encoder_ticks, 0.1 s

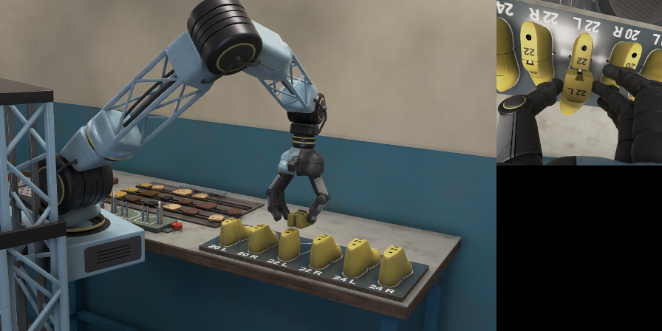R joints 73 47 75 113 -52 68 -89, 590 -202 118, -7 -3 -100, -41 91 0, 43, tips 0 -38 176, 30 44 178, 0 29 178, -30 45 178. Torso joints 453. Base. Camera -521 -1236 594, 65 72 -23, 75 -66 3
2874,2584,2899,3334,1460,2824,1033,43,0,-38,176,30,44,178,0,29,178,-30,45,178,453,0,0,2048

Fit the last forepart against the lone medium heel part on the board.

2872,2587,2892,3340,1453,2813,1038,28,0,-30,175,30,45,178,0,19,176,-30,45,178,453,0,0,2048
